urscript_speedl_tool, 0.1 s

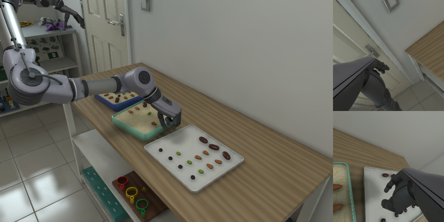R 16 531 779, 0 100 0, 100 0 -2, 8, tips 15 30 125, 22 63 126, 5 43 74, -11 40 66, -27 37 59. L -573 363 1620, 0 100 0, -80 0 -60, 96, tips 15 12 123, 26 -105 124, 5 -106 125, -16 -106 122, -40 -102 103. Base. Camera 613, 0 51 86, 100 -1 0

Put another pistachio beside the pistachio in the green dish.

speedl(in_tool([-0.113, 0.048, 0.020, 0.02, -0.01, -0.69]), a=5) # right
rq_move(233) # right
set_thumb([0.000, 0.000, 0.000]) # right
set_index([0.000, 0.000, 0.000]) # right
set_middle([0.000, 0.000, 0.000]) # right
set_ring([0.000, 0.000, 0.000]) # right
set_little([0.000, 0.000, 0.000]) # right
speedl(in_tool([0.000, 0.000, 0.000, 0.00, 0.00, 0.00]), a=5) # left
rq_move(0) # left
set_thumb([0.000, 0.000, 0.000]) # left
set_index([0.000, 0.000, 0.000]) # left
set_middle([0.000, 0.000, 0.000]) # left
set_ring([0.000, 0.000, 0.000]) # left
set_little([0.000, 0.000, 0.000]) # left
set_base([0.000, 0.000, 0.00])
